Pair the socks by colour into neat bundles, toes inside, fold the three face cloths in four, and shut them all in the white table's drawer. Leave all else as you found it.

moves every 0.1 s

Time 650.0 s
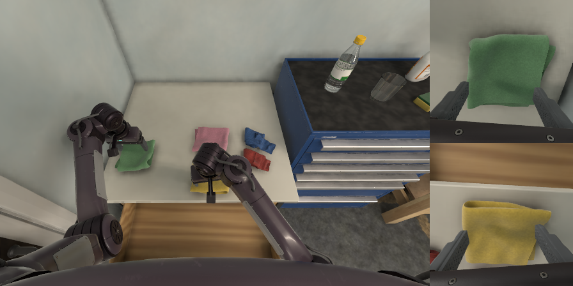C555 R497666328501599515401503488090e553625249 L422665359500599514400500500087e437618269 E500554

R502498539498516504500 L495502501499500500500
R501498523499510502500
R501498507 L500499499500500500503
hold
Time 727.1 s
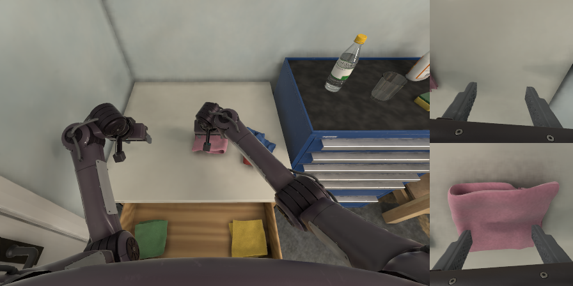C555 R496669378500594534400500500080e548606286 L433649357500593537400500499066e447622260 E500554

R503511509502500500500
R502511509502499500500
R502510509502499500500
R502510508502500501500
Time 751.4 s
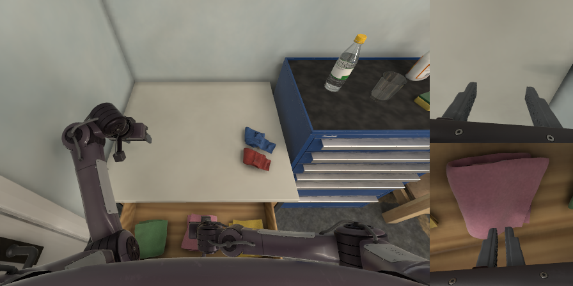C555 R488708299484591538401484497009e577618265 L433648357500593537400500499066e447622261 E500554

R486517506501498509500
R488516506501498509500
R491515505501499507503
R493513503501499505503
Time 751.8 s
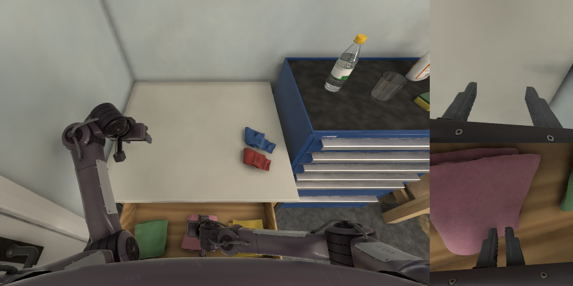C555 R482716302472588539404472494009e572619265 L433649357500593537400500499066e447622261 E500554

R495511502501500503503
R497510503500500501503
R498509502500500501503
R499507502500500500495
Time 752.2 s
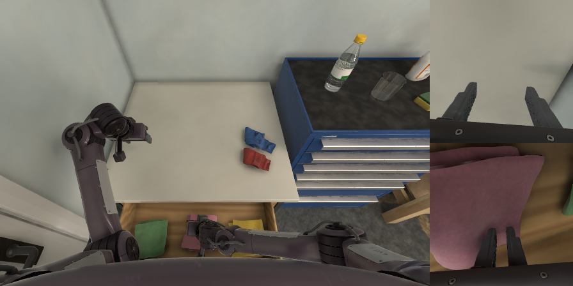C555 R480721304469587539405469494012e569620265 L433649357500593537400500499066e447622261 E500554

R500504500
hold
hold
hold
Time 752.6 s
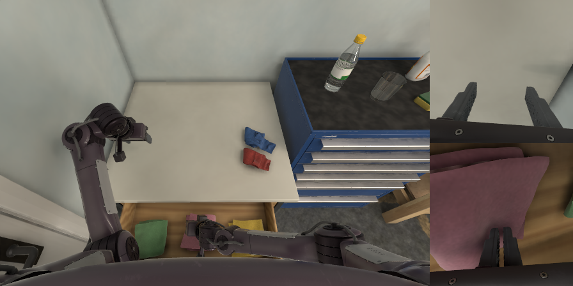C555 R480722304469587539405469494005e568620265 L433649357500593537400500499066e447622261 E500554

hold
R500500500
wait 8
R500501500
R498501500
R495500499
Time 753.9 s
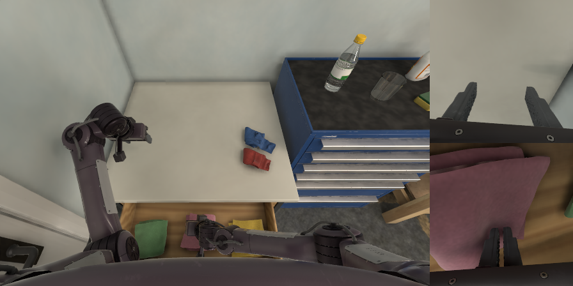C555 R480722304470587539405470494005e567620265 L433648357500593537400500499066e447622261 E500554

R493500499
R492500499
R491499498
R492499498
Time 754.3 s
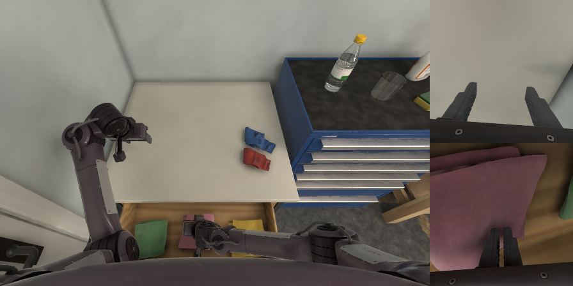C555 R477722304470587539405470494005e564621265 L433649357500593537400500499066e447622261 E500554

R492499499
R492499499
R492499499
R492499499
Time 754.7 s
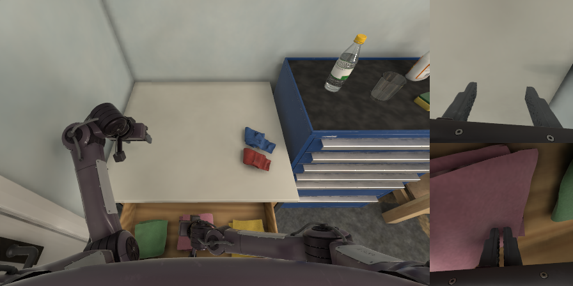C555 R473722304470587539405470494005e561621264 L433649357500593537400500499066e447622261 E500554

R492499499
R493499499
R493499499
R493499499
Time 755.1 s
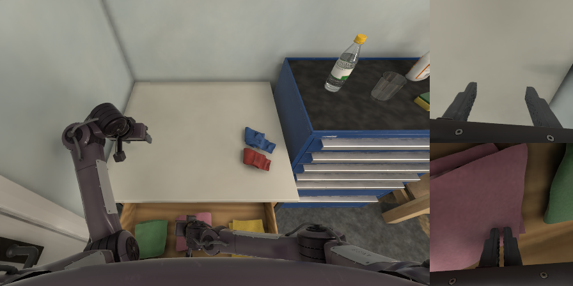C555 R470721304470587539405470494005e558621264 L433648357500593537400500499066e447622261 E500554

R492499498
R492499498
R494499499
hold
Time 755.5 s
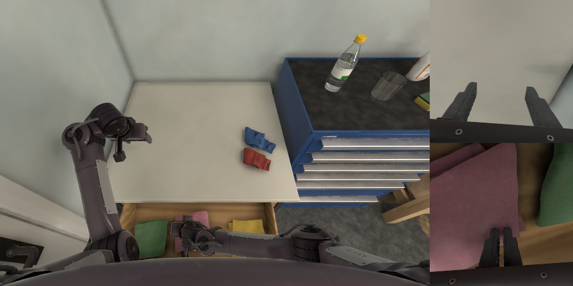C555 R466721303470587539405470494005e555621264 L433649357500593537400500499066e447622261 E500554

hold
hold
R502491497
R503483495501500501500
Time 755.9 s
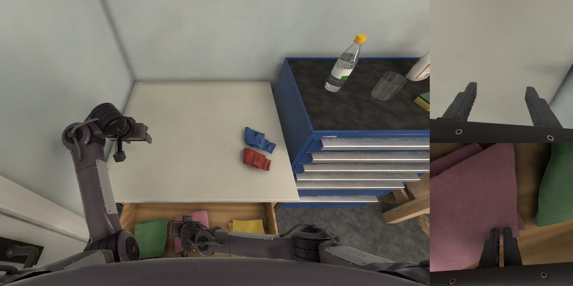C555 R466720303469587539405469494005e556621264 L433649357500593537400500499066e447622261 E500554

R505480494
R507479494500500500505
R511477494500500497500
R516476493500499494510
